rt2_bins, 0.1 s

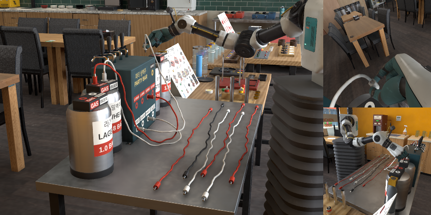R 595 -659 323, 71 33 -62, 43 -90 0, 4, tips 15 34 124, 16 60 125, 7 45 62, -10 43 56, -22 42 50. Base. Camera 686 1329 630, -8 -95 -30, -100 8 0

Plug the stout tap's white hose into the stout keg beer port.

0 128 128 128 128 128 128 254 128 128 128 128 128 128 128 128 128 128 128 128 128 128 128 128 128 128
